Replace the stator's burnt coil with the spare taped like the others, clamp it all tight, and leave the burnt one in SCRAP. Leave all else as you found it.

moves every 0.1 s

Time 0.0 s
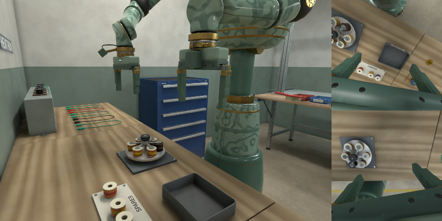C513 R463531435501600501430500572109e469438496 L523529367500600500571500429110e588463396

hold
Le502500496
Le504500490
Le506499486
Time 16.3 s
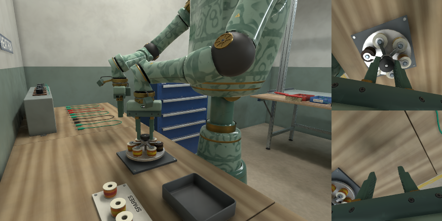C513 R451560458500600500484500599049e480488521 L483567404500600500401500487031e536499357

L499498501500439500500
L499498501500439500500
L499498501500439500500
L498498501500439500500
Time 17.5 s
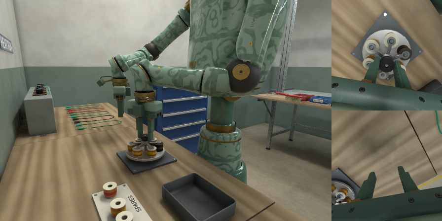C513 R451560458500600500484500599049e480488521 L483567405500600500589500454031e550511377

L499497499499439500500
L499497499499443500500e510506541
L499497499499463500500
L500497499
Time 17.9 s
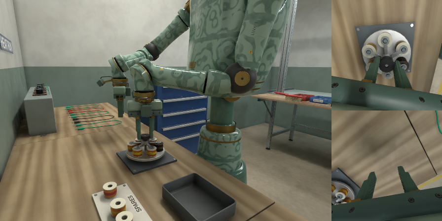C513 R451560458500600500484500599049e480488521 L483567405500600500596500528031e554514391

hold
hold
L500498499500502500513e500499506
L500500499500508500500e500499507
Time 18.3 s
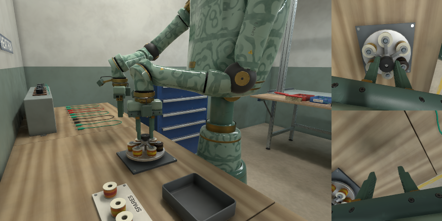C513 R451560458500600499484501599049e480488521 L483567405500600500596500527031e554514392

L500500499499528500500
R500500500 L500500499499549500500
L499500499500561500500
L500500500500563500500
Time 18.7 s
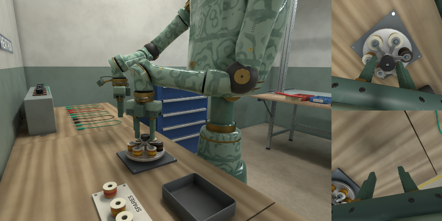C513 R451560458500600500484500599049e480488521 L483567404500600500592500460044e552513386

L501500501500562500500
L501500501500562500500
L500500500500562500500
L500500500501562500500
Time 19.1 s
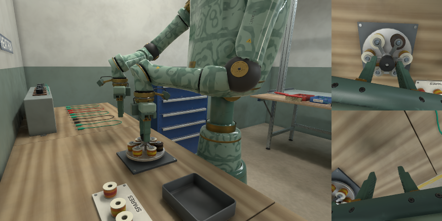C513 R451560458500600500484500599049e480488522 L483567405499600500526500403044e548510374

L500500500501561500500
L501499500500561500500
L501499500500562500500
L500500500500562500500
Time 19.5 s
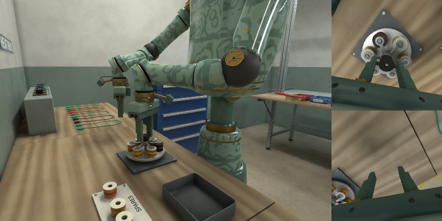C513 R451560458500600500484500599049e480488522 L483567404499600500441500419044e543506365

L500500500500561500500
L500499501500561500500
L501499500500561500500
L500499500500562500500
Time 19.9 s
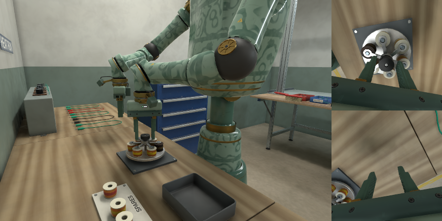C513 R451560458500600500484500599049e480488522 L483567404500600500400500494044e538502360

L500500500500562500500
L500500500500561500500
L501500500500561500500
L501499500500561500500
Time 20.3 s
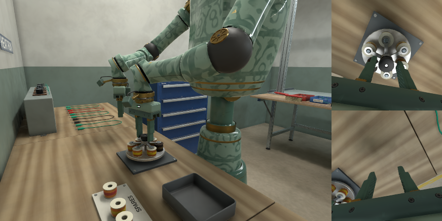C513 R451560458500600500484500599049e480488522 L483567404500600500432500574044e534497356

L500499500500562500500
L500499500500562500500
L500500500500562500500
L500500500500557500460
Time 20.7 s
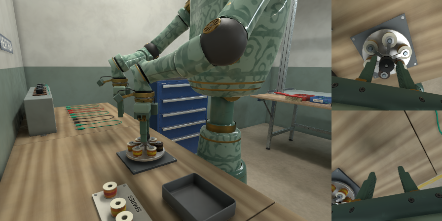C513 R451560458500600500484500599049e480488522 L483567405501600500504500600044e530493354

L500499500500535500460
L500499500500507500465
L500499500500477500500e505506502
L500499500500454500500
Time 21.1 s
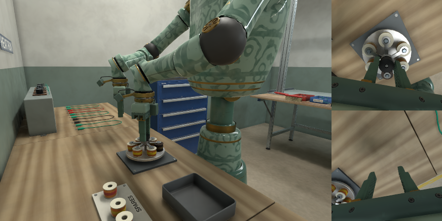C513 R451560458500600500484500599049e480488522 L483567405501600500521500598032e529493354

L500498500500444500500
L500498500500442500500
L500498500500442500500
L500498501500442500500
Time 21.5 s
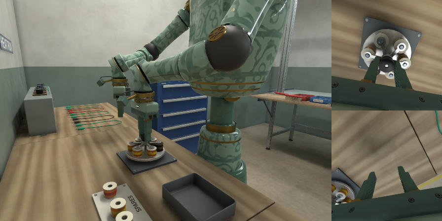C513 R451560458500600500484500599049e480488522 L483567404501600500435500576032e533496355

L500498501500442500500
L500498501500442500500
L500498501500442500500e511509508
L500498501500442500500
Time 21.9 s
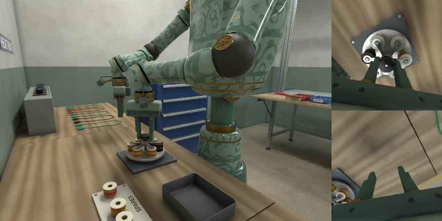C513 R451560458500600500484500599049e480488522 L483567404501600500400501502032e536500358

L499497501500442500500
L499497501500442500500
L499497501500442500500
L499497501500442500500
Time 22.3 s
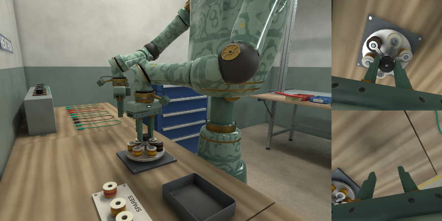C513 R451560458500600500484500599049e480488522 L483567404500600500431500427032e541504362

L499497501500442500500
L498497501500442500500
L498497501500442500500
L498497500500442501500
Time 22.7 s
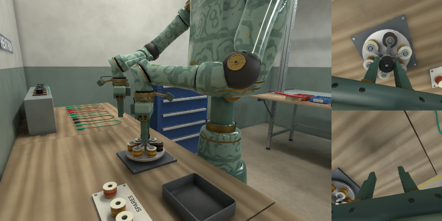C513 R451560458500600500484500599049e480488522 L483567405500600500508500400032e545507368

L498496500500442501500
L498496500500442501500
L498496500500442501500
L498496500500442500500
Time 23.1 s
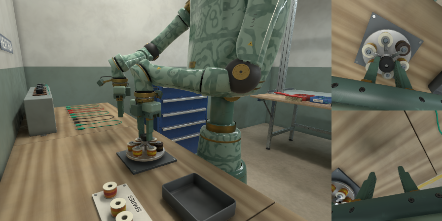C513 R451560458500600500484500599049e480488522 L483567405500600500579500439032e550511377

L499496499500442500500
L499496499499442500500
L499496499499443500500
L499496499499446500500e505501531
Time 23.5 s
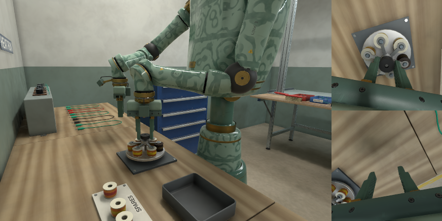C513 R451560458500600500484500599049e480488522 L483567405500600500599500517032e554513391

L500496499499465500500
hold
hold
hold
L500497499500503500512
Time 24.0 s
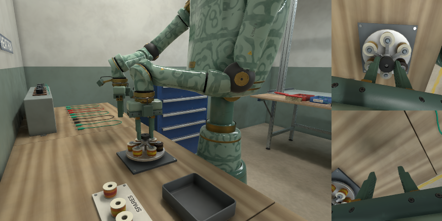C513 R451560458500600500484500599049e480488522 L483567405500600500593500537032e555513395

L500499499500508500500
L500499500500527500500e499500495
L500501501500547500500
L500500501500558500500
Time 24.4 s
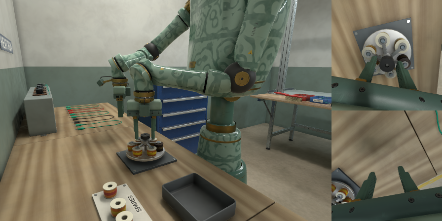C513 R451560458500600500484500599049e480488521 L483567405500600500600500502044e554513392

L501500500500560500500
L501500500500560500500e491495467
L501500500500559500500
L500500500500559500500
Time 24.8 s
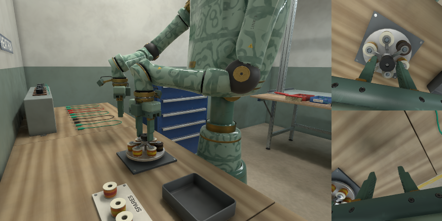C513 R451560458500600500484500599049e480488522 L483567404499600499567500426044e550512379

L500500500500559500500
L500499500500559500500
L500499500501559500500
L500499500501559499500
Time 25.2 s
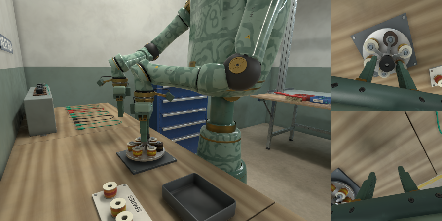C513 R451560458500600500484500599049e480488522 L483567405499600500498500400044e546508369

L500500500500559499500
L501500500500560500500
L501500500500560500500
L500499500500559500500
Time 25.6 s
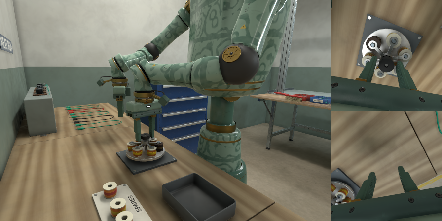C513 R451560458500600500484500599049e480488522 L483567404500600500417500445044e541504362

L500499500500559500500
L500499500500559500500
L500500500500559500500
L500500500500559500500
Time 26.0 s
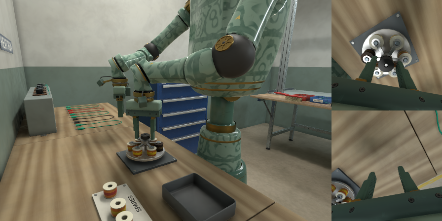C513 R451560458500600500484500599049e480488522 L483567404500600500403500526044e536500358

L501500500500560500500
L501499500500560500500
L500499500500559500500
L500499500500559500500
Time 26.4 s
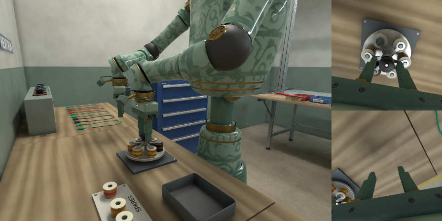C513 R451560458500600500484500599049e480488522 L483567404500600500457500590044e532496355

L500500500500559500500e494494496
L500500500500560500500
L501500500500556500460
L500499500500534500460
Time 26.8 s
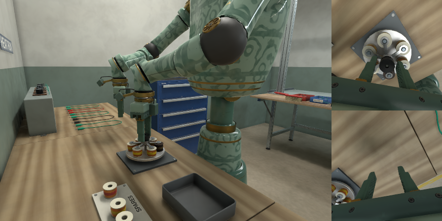C513 R451560458500600500484500599049e480488522 L483567404500600500538500592042e529493353

L500499500500506500460
L500499500500475500490
L500499500500452500490
L500498500500442500490
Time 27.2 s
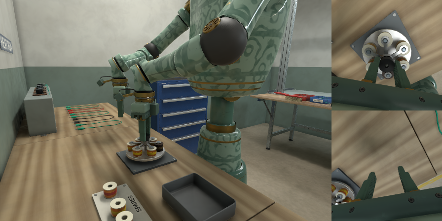C513 R451560458500600500484500599049e480488522 L483567405500600500525500597031e530494354

L500498500501440500500
L500498500501440500500
L500498500501440500500e510510506
L500498500500440500500
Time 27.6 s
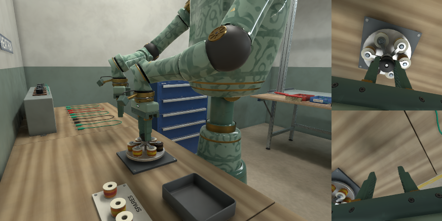C513 R451560458500600500484500599049e480488522 L483567404501600500434501576031e533497356

L500498500500440500500
L499498501501440500500
L499498501500440501500
L499498501500440501500
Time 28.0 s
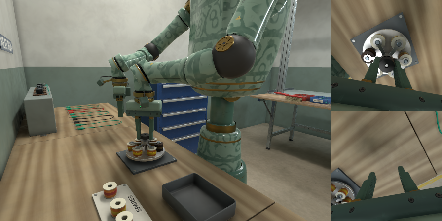C513 R451560458500600500484500599049e480488522 L483567404501600500400501499031e537501359

L499497501500440501500
L499497500500440501500
L499497500500440501500
L499497500500440501500
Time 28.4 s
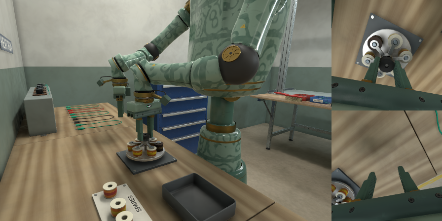C513 R451560458500600500484500599049e480488522 L483567404500600500436500423031e542505363

L499497500500440501500
L499497500500440500500
L499497500500440500500e513511523
L499497500500440501500
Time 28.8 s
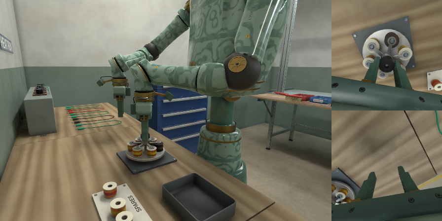C513 R451560458500600500484500599049e480488522 L483567405500600500517500401031e547509371

L499496500500440500500
L499496500500440500500
L499496500499440500500
L499496500499440500500e508505530
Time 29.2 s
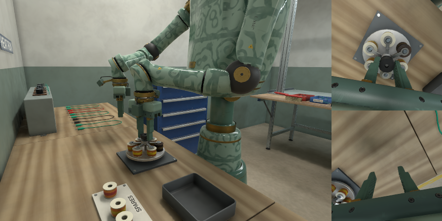C513 R451560458500600500484500599049e480488522 L483567405500600500586500449031e552513382

L499496499499440500500e507503531
L499496499499440500500e506502534
L500496499499444500500e503500525
L500496499500464500500e500500510
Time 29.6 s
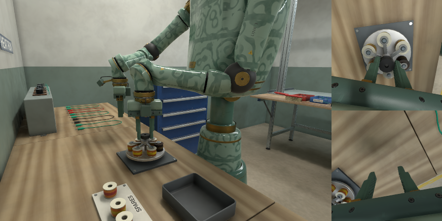C513 R451560458500600500484500599049e480488522 L483567405500600500595500530031e555514394

L500496499500486500500
hold
hold
L500497499499502500513
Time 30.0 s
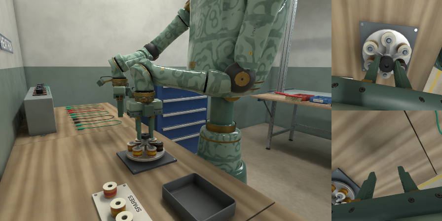C513 R451560458500600500484500599049e480488522 L483567405500600500591500543031e555514394

L500498499499508500500e499499504
L500499501500528499500
L501501502500548499500
L500501500500558500500
